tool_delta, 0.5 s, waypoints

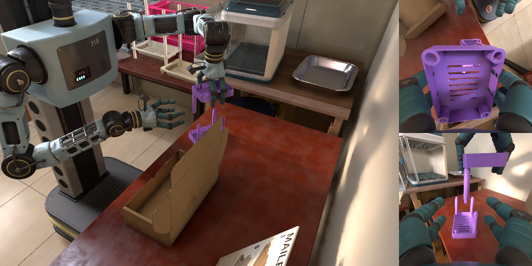R -72 575 867, 90 5 43, 43 -2 -90, 68, tips 19 -42 131, 19 42 131, -19 43 131, -19 -44 131. L 51 509 885, -2 100 8, -43 -8 90, 80, tips 18 47 131, 19 -50 130, -19 -51 131, -19 47 131. Base. Camera 1352, 1 61 79, 100 -2 0

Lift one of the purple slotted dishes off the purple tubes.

R517500504500506501469t500516500i500485500m500485500r500514500 L500500500500500500485t500465495i500557486m500556487r500446485 B500500500
